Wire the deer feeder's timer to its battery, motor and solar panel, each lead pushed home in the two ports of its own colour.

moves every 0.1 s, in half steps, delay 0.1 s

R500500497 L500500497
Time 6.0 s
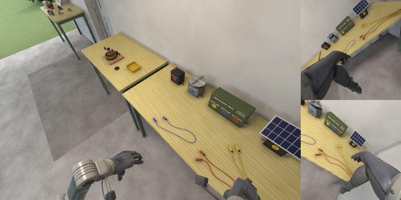C551 R551656266500600500578500562096t515488623i521606624m504606625r487607622l472604602e568626183 L457674293500600500422500438096t515512623i521394624m504394625r487393622l472396602e389683263

B503501501
B510504505
B520509511
B529513516
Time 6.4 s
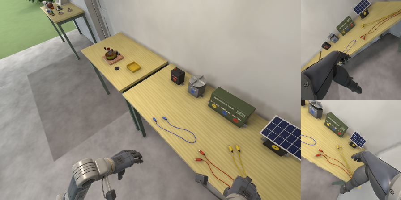C551 R552655269500600500578500563096t515488623i521606624m504606625r487607622l472604602e569626186 L457674294500600500422500437096t515512623i521394624m504394625r487393622l472396602e390682264

R502506506 B537517521
B544520524
B550522527
B553524529
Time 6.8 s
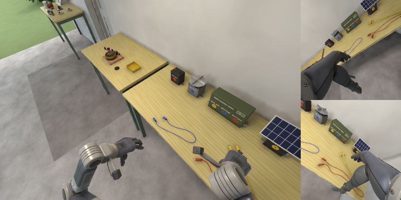C551 R554656292500600500573500568096t515488623i521606624m504606625r487607622l472604602e576626208 L457674312500600500427500432096t515512623i521394624m504394625r487393622l472396602e392682275

L500504500 B554525530
B554525530
B553524529
B549523527
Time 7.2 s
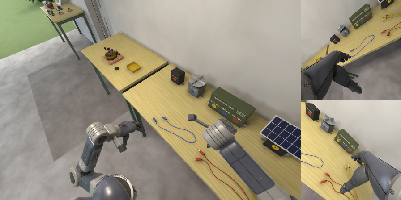C551 R554656324500600500567500574096t515488623i521606624m504606625r487607622l472604602e584626241 L456674335500600500433500426096t515512623i521394624m504394625r487393622l472396602e394683291

B544520524
B537516520
B529513516
L501498493 B520509511
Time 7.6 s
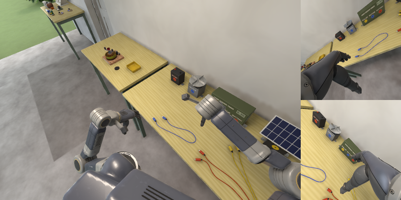C551 R552656349500600499561501579096t515488623i521606624m504606625r487607622l472604602e588626270 L453674353500600499438500421096t515512623i521394624m504394625r487393622l472396602e395683305

B511505506
hold
hold
hold
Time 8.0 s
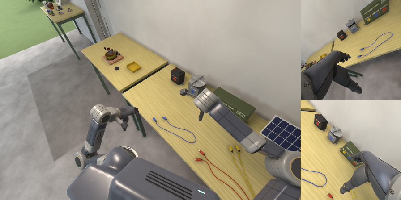C551 R551656354500600500560500580096t515488623i521606624m504606625r487607622l472604602e588626278 L453674356500600500440500420096t515512623i521394624m504394625r487393622l472396602e395683310

hold
hold
hold
hold
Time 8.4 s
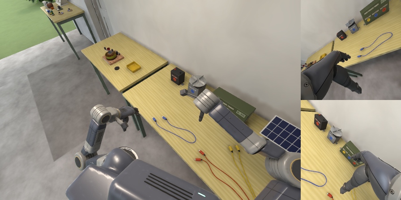C551 R551656354500600500560500580096t515488623i521606624m504606625r487607622l472604602e588626278 L453674356500600500440500420096t515512623i521394624m504394625r487393622l472396602e395683310

hold
hold
hold
E493502
E474508
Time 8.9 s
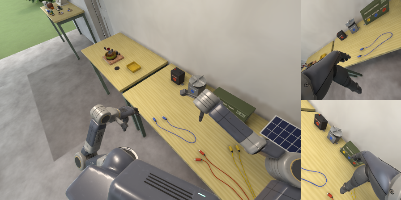C551 R551656354500600500560500580096t515488623i521606624m504606625r487607622l472604602e588626278 L453674356500600500440500420096t515512623i521394624m504394625r487393622l472396602e395683310

E456515
E453516
hold
hold
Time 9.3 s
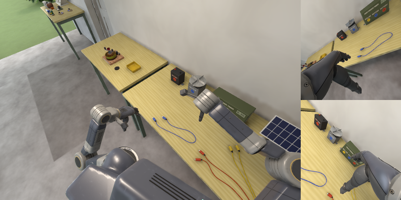C551 R551656354500600500560500580096t515488623i521606624m504606625r487607622l472604602e588626278 L453674356500600500440500420096t515512623i521394624m504394625r487393622l472396602e395683310

hold
hold
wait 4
Ri499500500m500490500r500497501
Ri497500500m500466493r500476499l501488505
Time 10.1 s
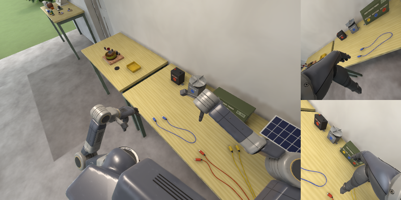C551 R551656354500600500560500580096t515488623i521606624m504606625r487607622l472604602e588626278 L453674356500600500440500420096t515512623i521394624m504394625r487393622l472396602e395683310

Ri495500500m501445471r501442481l505457504
Ri495500500m502451457r502440455l507437481
Rm502473461r502462451l505450456
Rm501492479r501489467l503477458
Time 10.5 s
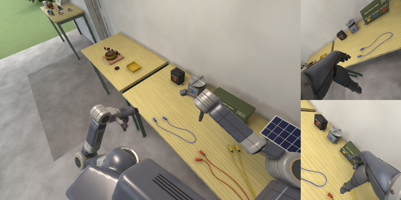C551 R551656354500600500560500580075t515488623i517605624m505552599r488551603l476561605e588626278 L453674356500600500440500420096t515512623i521394624m504394625r487393622l472396602e395683310

Rm501498493r501499488
Rm500499495l500501491
R501504494t500503501i500492502r500500495l500501495
R504524482505502506500t500511502i500483502m500500497
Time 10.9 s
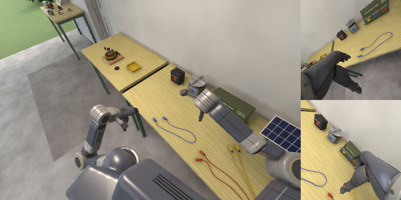C551 R551656354500600500560500580072t515488623i515605624m506544577r490540570l479538563e588626278 L453674356500600500440500420096t515512623i521394624m504394625r487393622l472396602e395683310

R509548468510504513500t500511501i500484501
R515570456513506518500t500512500i500489500
R518582447517508520500t500510500i500490500e564560445
R517588442518508521500t500511500i500488500e562564433
